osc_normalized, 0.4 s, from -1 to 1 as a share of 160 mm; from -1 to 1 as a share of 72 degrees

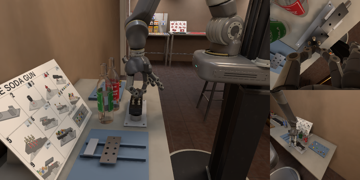R 404 142 122, -6 -6 -100, -69 -72 8, 0, tips 0 -10 176, 30 113 166, 0 8 179, -30 114 166. Base. Camera 298 879 451, 15 -91 -39, -98 -17 2

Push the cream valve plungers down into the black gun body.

[-0.008, 0.005, -0.033, 0.000, 0.000, 0.000, 1.00, 0.000, -0.006, -0.001, 0.000, 0.024, -0.011, 0.000, 0.005, 0.002, 0.000, 0.022, -0.011, 0.000, 0.000, 0.000]
